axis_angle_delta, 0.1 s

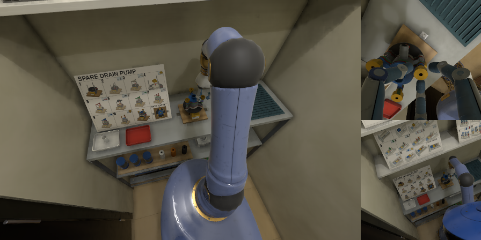R 506 -75 148, 0 -1 -100, -98 -20 0, 33, tips 0 -24 146, 21 12 147, -21 12 147. Base. Head -11 55. Camera 12 137 674, 57 -11 -82, -18 -98 0

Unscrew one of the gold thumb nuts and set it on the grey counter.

position: 0.0 0.0 0.1; rotation: 0.00 0.00 -1.00 14.4; gripper: 3.3; thumb: 0.0 0.0 0.0; index: 0.0 0.0 0.0; middle: 0.0 0.0 0.0
base: 0.0 0.0 0.0
